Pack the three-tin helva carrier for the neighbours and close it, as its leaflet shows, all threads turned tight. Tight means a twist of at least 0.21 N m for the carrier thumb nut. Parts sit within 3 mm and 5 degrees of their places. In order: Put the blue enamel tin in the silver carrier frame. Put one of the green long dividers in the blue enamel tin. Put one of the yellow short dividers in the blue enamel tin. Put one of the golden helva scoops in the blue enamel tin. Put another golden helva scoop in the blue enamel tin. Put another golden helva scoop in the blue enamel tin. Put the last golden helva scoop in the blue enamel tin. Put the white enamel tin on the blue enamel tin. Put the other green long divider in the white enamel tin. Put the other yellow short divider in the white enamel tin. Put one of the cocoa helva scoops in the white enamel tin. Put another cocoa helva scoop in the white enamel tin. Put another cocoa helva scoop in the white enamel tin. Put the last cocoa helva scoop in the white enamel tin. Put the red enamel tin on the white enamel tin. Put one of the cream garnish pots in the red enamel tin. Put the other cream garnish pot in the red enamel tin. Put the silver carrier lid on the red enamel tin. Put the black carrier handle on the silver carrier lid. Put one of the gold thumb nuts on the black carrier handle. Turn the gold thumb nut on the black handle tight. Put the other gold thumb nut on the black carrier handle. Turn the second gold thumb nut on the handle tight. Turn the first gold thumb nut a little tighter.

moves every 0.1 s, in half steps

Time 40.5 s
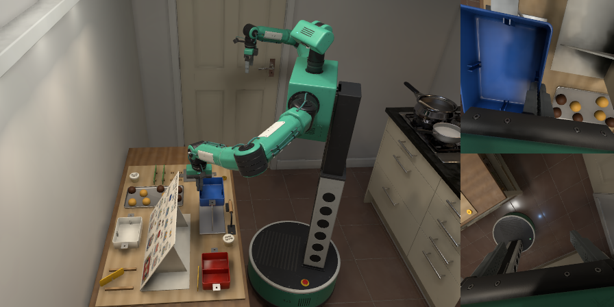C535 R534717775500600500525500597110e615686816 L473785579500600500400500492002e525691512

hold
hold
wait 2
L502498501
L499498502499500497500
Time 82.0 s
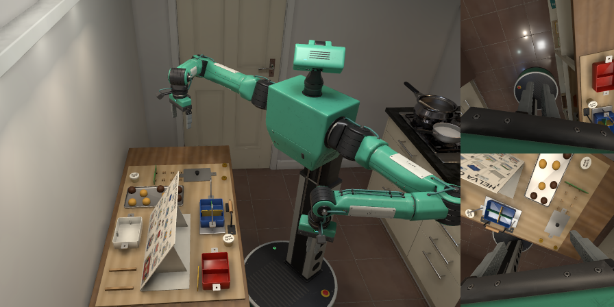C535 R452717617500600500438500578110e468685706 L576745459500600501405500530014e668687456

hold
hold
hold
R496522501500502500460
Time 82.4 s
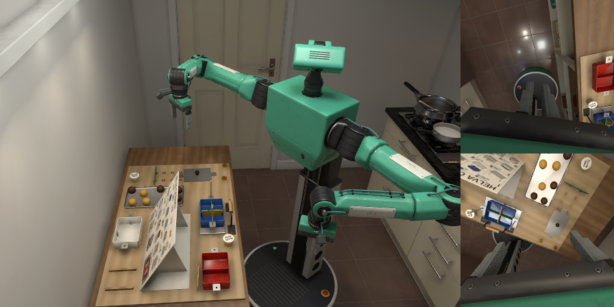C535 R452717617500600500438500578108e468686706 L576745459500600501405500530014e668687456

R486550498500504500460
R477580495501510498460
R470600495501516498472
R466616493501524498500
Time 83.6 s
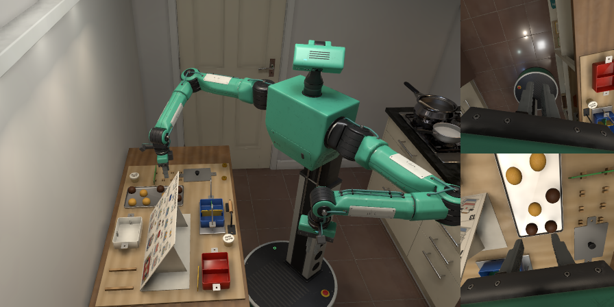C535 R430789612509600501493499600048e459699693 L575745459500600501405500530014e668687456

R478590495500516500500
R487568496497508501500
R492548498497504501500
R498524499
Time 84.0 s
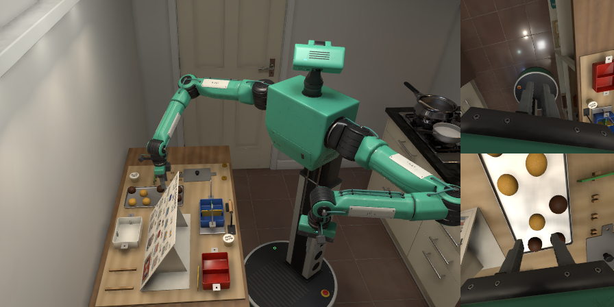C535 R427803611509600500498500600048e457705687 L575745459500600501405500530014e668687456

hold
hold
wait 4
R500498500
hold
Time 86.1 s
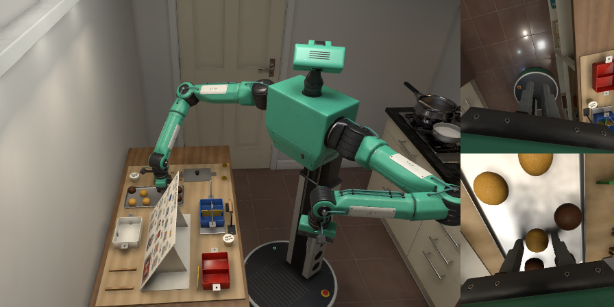C535 R427821611508600501498500600048e455712680 L575745459500600501405500530014e668687456

R502498501500500500496
hold
R502498501500500500497
hold
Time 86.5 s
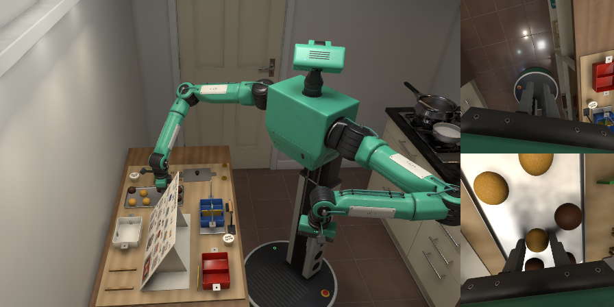C535 R427821611509600501498499600041e455712680 L575745459500600501405500530014e668687456

R502498501500500500497
hold
R501498503500500500497
hold
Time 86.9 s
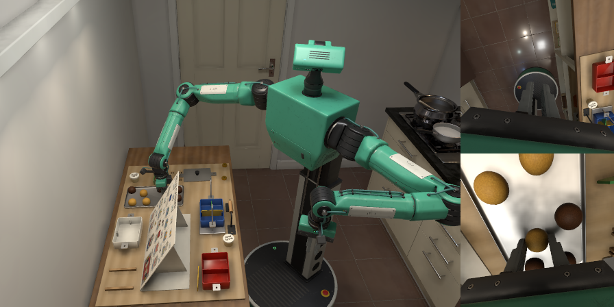C535 R427821611509600501498499600037e455712680 L575745459500600501405500530014e668687456

hold
R502498501500500500496
R502498501500500500509
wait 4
R502474501
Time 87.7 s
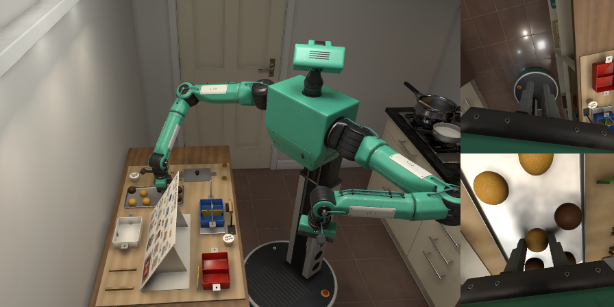C535 R427821611509600501498499600037e455712680 L575745459500600501405500530014e668687456

R504448501
R522426503
R549418505
R580422505500498500500
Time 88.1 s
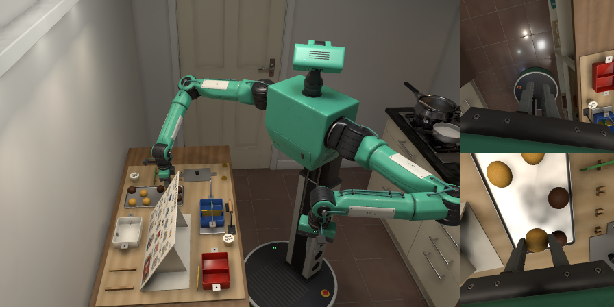C535 R434805611508600501498500600037e457707687 L575745459500600501405500530014e668687456

R604432504503496499500
R615444495503496499500e512478529
R619452483503496499500e502484507
R612464458503496499500
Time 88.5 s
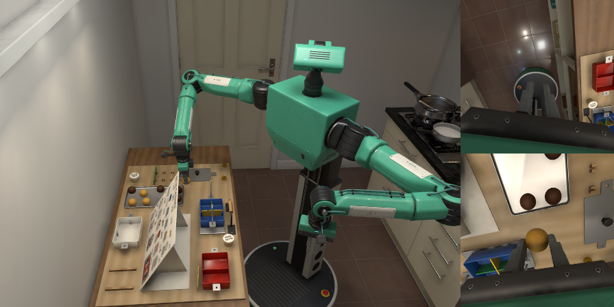C535 R458794609508600503495498600037e460702693 L576745459500600501405500530014e668687456

R603474434503496499500
R590488415503496499500
R574500406
R558516416500498500500e466522397
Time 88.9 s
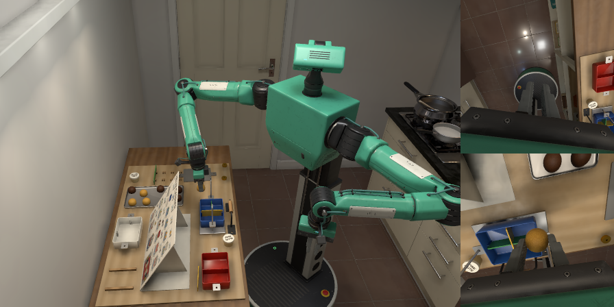C535 R475793591508600505493496600037e453706677 L575745459500600501405500530014e668687456

R546528435500498500500
R526534464
R513534487
R503522499
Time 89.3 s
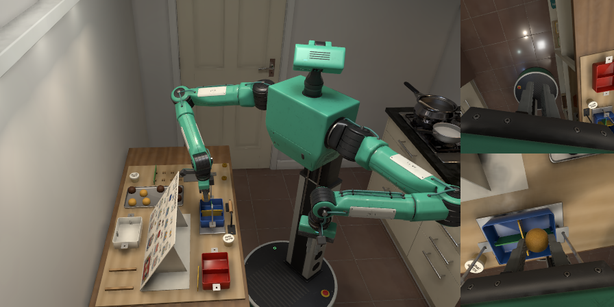C535 R480800584508600505492496600037e450710664 L576745459500600501405500530014e668687456

hold
hold
R501498503
R501502503
R501520503
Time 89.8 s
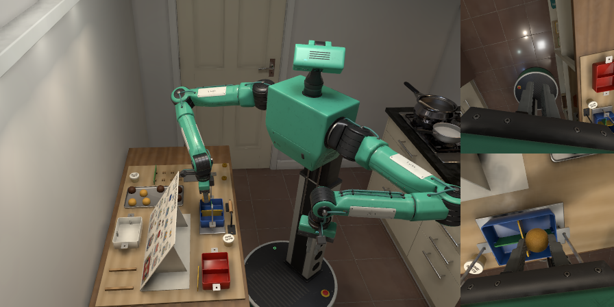C535 R480800584508600505492496600037e450711664 L576745459500600501405500530014e668687456

R501540504
R501554504
R501558504
R501552504
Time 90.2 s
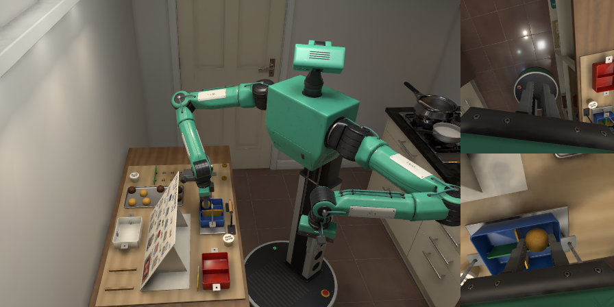C535 R480811584508600505492496600037e450717662 L576745459500600501405500530014e668687456

R501540503
R501528503
R499520502
R501510503
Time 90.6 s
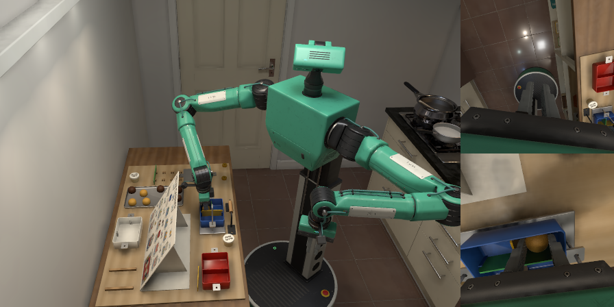C535 R480818584508600505492496600037e451720661 L576745459500600501405500530014e668687456

hold
hold
R501502503500500500510
R501502503500500500503
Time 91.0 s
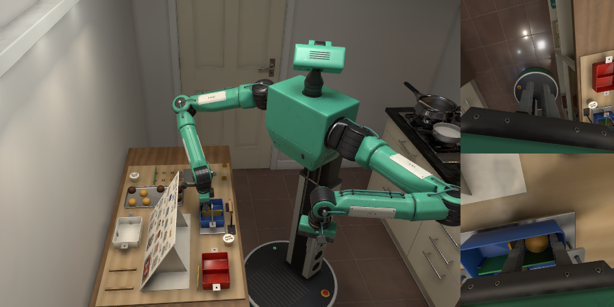C535 R480818584508600504492497600046e451720661 L576745459500600501405500530014e668687456

hold
hold
hold
hold
R501478504
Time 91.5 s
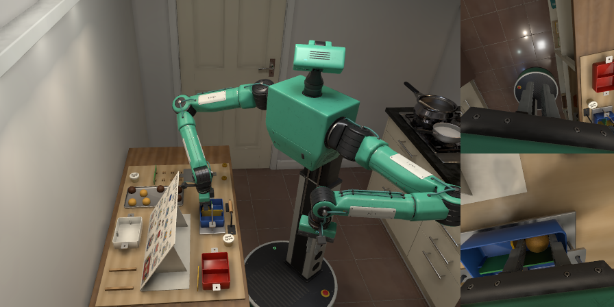C535 R480818584508600504492497600040e451720661 L576745459500600501405500530014e668687456

R501452504
R495426509e493458515
R484416518
R457430543
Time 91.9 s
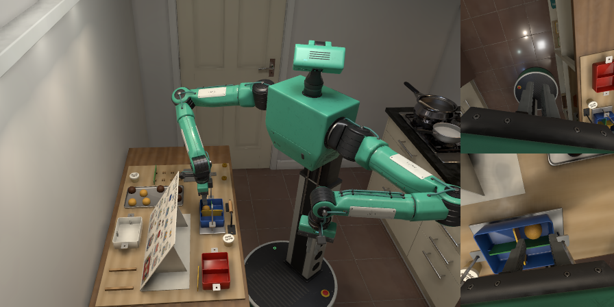C535 R477803587508600504492497600040e450713666 L576745459500600501405500530014e668687456

R427454569499500502500
R410476585498502506500
R405488587498504508500
R401494580499504508500
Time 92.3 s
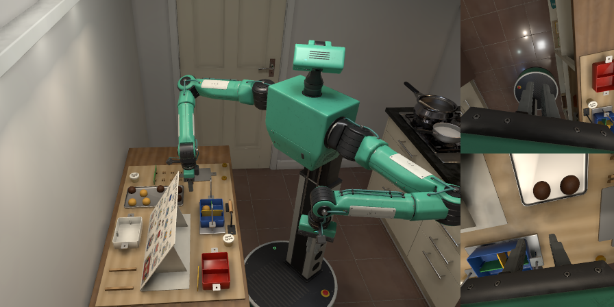C535 R458798604504600503494498600040e456705685 L575745459500600501405500530014e668687456

R396496570499502508500
R390496555497502510500e517484533
R385496543497502510500e508488515
R380498529499504510500e497490497
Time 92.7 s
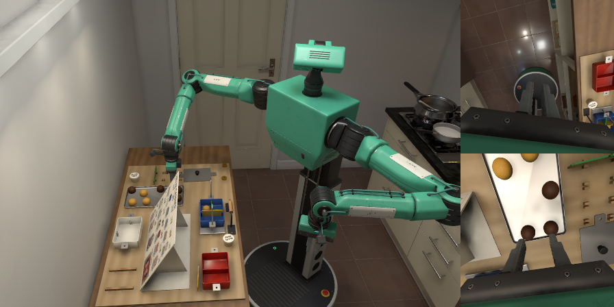C535 R434798615498600501496499600040e460702694 L576745459500600501405500530014e668687456

R377498517499504510500
R379498505499502508500
R386502501498502506500
R399510499498502506500
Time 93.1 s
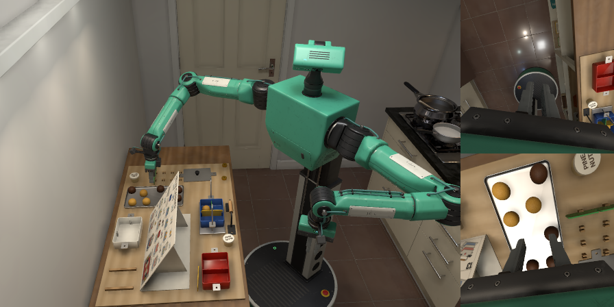C535 R408798616494600500498500600040e457702688 L575745459500600501405500530014e668687456

R418516499
R446520497
R467522498
R487516502
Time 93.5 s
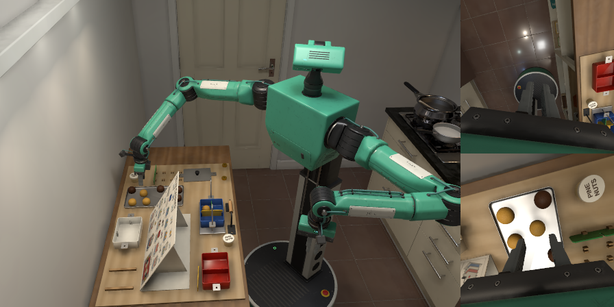C535 R397803615493600500498500600040e454706681 L575745459500600501405500530014e668687456

R497504501499500502500
hold
hold
R504520499501500503507
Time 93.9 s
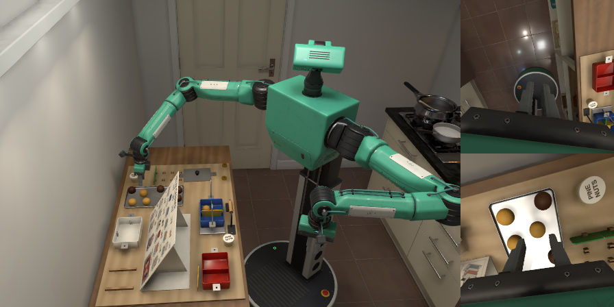C535 R397803616492600500498500600040e454706681 L576745459500600501405500530014e668687456

R504544499
R504564499
R503568499
R504558501
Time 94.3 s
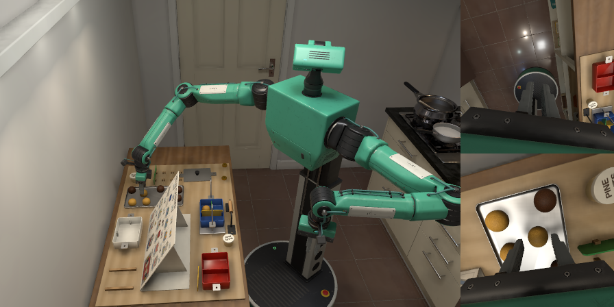C535 R398817615491600500498500600047e453711676 L575745459500600501405500530014e668687456

R504540501
R501520503
hold
hold
hold
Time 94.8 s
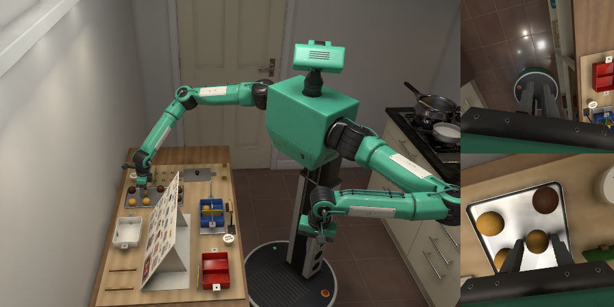C535 R398821615491600500498500600047e453714674 L575745459500600501405500530014e668687456

R502498501500500500497
R502498501500500500496
hold
R502496501499500502497
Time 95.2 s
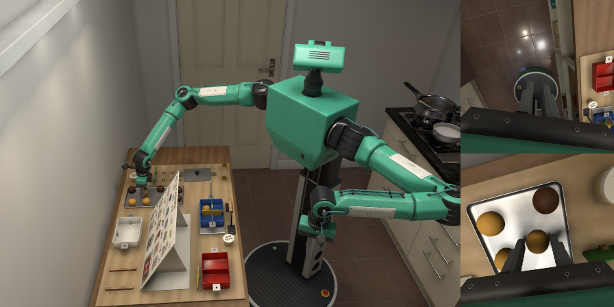C535 R398821615491600500498500600043e453714674 L575745459500600501405500530014e668687456

hold
R502498501500500500497
hold
R502498501500500500497
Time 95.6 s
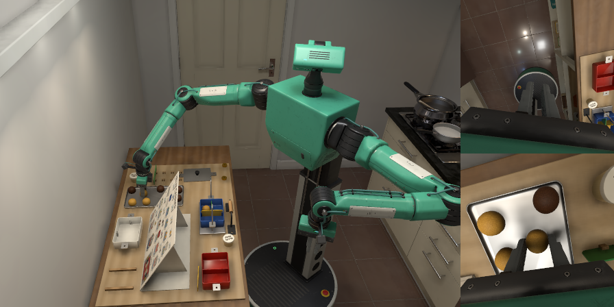C535 R398821615491600500498500600037e453714674 L575745459500600501405500530014e668687456

hold
R501498503
R501498503500500500496
R501498503500500500509
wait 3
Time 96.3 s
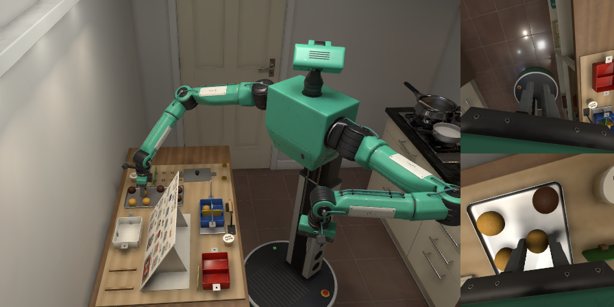C535 R398821615491600500498500600037e453714674 L575745459500600501405500530014e668687456

hold
R502476501e497484501
R504448499
R514420496
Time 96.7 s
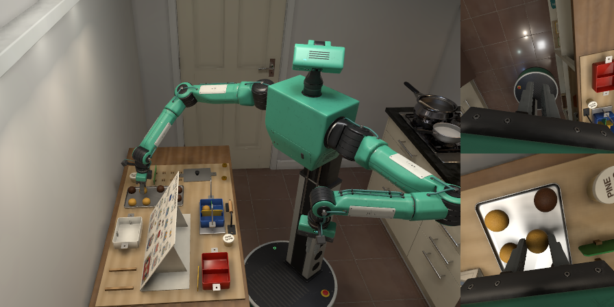C535 R398814615491600500498500600037e453711676 L575745459500600501405500530014e668687456

R529406495
R549396486
R565394481
R572396477501498498500
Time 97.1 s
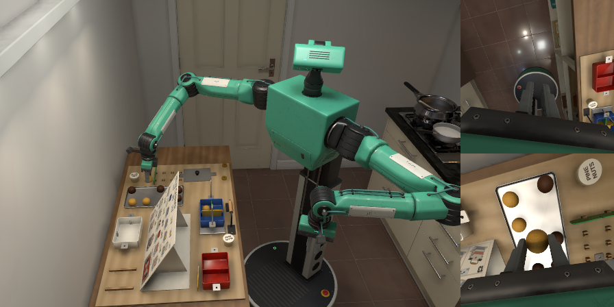C535 R409793612490600500498500600037e456702686 L575745459500600501405500530014e668687456

R579402475
R589410472503498499500e508468521
R596420470
R605436467501498498500
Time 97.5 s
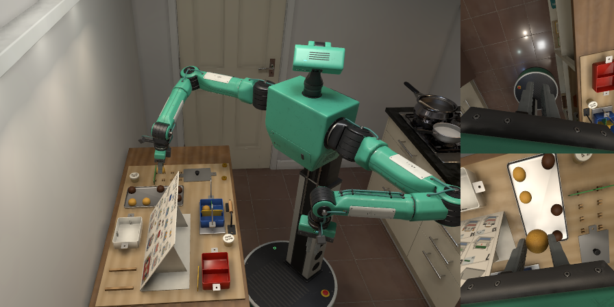C535 R427774606490599501497499600037e458696691 L575745459500600501405500530014e668688456

R614454465501498498500
R620474465503496499500
R624486462
R624496460e478500457
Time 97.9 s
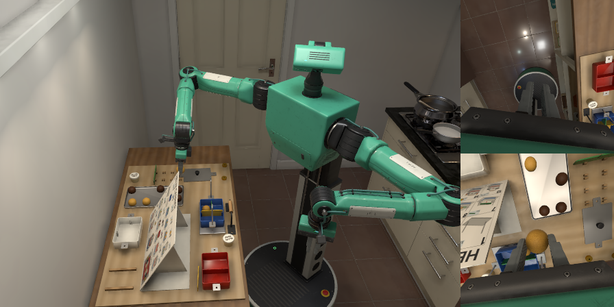C535 R453769598490599502495498600037e457695689 L575745459500600501405500530014e668688456

R624500460500498500500e474500443
R624502462
R623506464501498498500
R620520465501498498500
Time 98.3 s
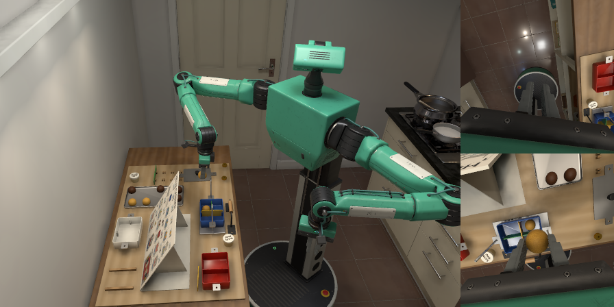C535 R479771590490599502494497600037e451697676 L576745459500600501405500530014e668687456

R608540470503498499500
R576574480
R541598490500498500500e498558449
R515600499498498499500e502548473
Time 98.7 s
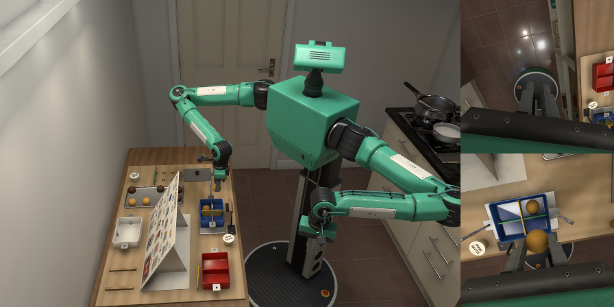C535 R493787585490599504492496600037e448707659 L576745459500600501405500530014e668687456

R503586503
R499566504
R499546504
R499524502
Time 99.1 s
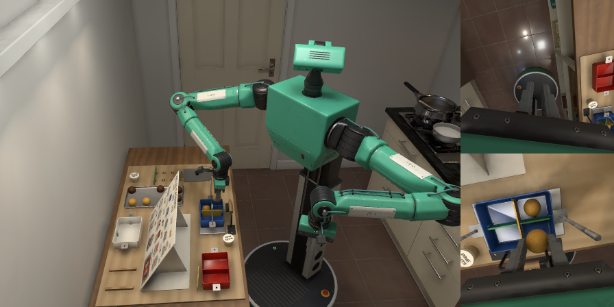C535 R492801585491600503492496600037e449714657 L576745459500600501405500530014e668687456

hold
R501498503
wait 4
R499500504
hold
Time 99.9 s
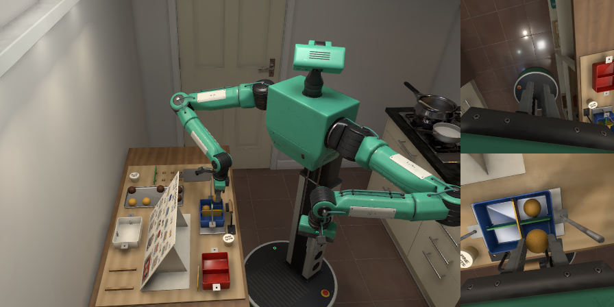C535 R492801585490599503492496600037e449715657 L576745459500600501405500530014e668687456

hold
hold
R502520501
R503542499
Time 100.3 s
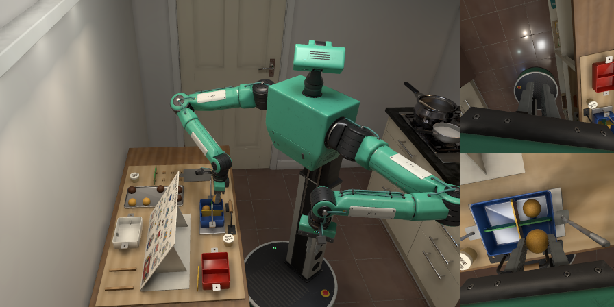C535 R492804585490599503492496600037e449716657 L576745459500600501405500530014e668687456

R502554501
R501556503
R501550504
R501538504
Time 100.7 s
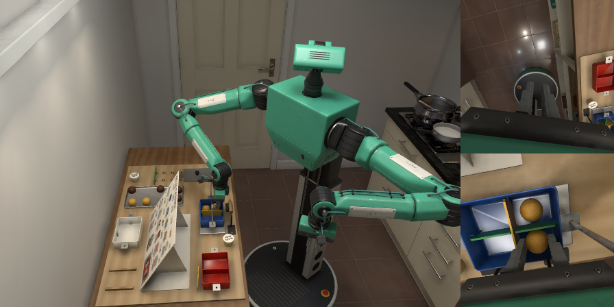C535 R492815585490599503492496600037e451722655 L576745459500600501405500530014e668687456

R501528503
R501520503
R501510503
R501504503500500500509
hold
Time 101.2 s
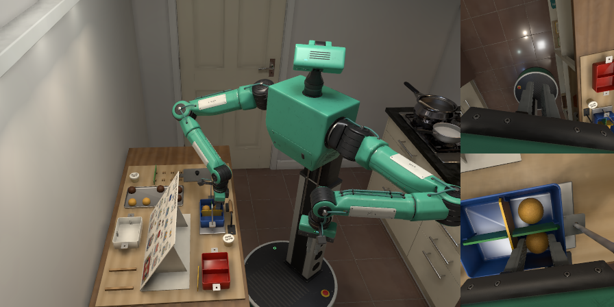C535 R492818585490599503492497600037e452724654 L576745459500600501405500530014e668687456

hold
hold
hold
R501504503500500500510
R501504503500500500503
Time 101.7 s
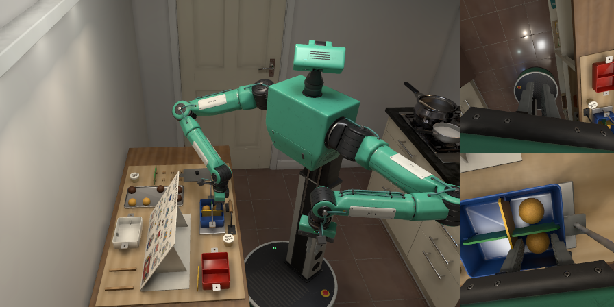C535 R492818585490600502492497600045e452724654 L576745459500600501405500530014e668687456

R501504504502500501497
hold
hold
R501502504502500501497
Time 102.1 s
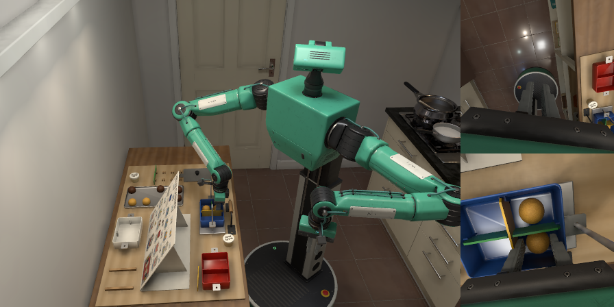C535 R492818585490600502492497600043e452724654 L576745459500600501405500530014e668687456

hold
hold
hold
hold
R501476504
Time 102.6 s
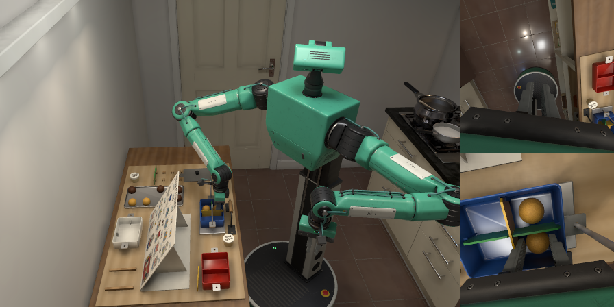C535 R492818585490599503492496600040e452724654 L576745459500600501405500530014e668687456

R501448504
R499412502501508498500e488452511
R499390502499520497500e489444515
R492374504497540495500e492440533
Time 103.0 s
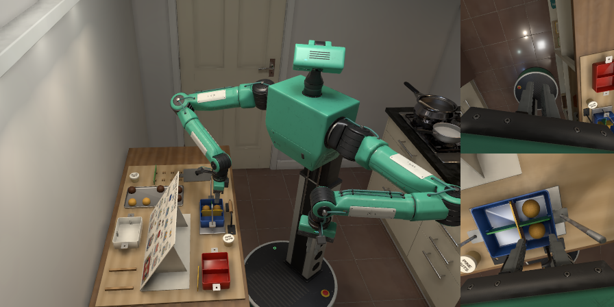C535 R492799585492600503502497600040e450716657 L576745459500600501405500530014e668687456

R480374508498560493500e495442547
R448388511497576491500
R417410515495584490500
R391444520492590491500
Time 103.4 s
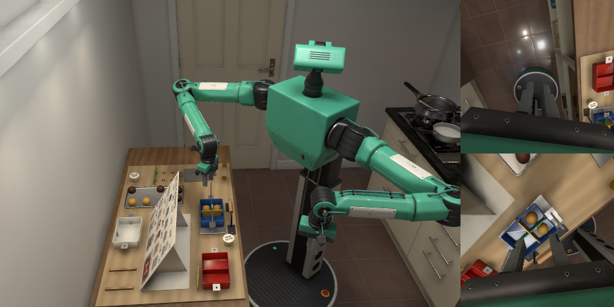C535 R479777587500600502555498584040e450705671 L576745459500600501405500530014e668687456

R375474523490590493500
R367492522489584494500
R365498522490574497500e518490542
R365506522494556500500e510488526
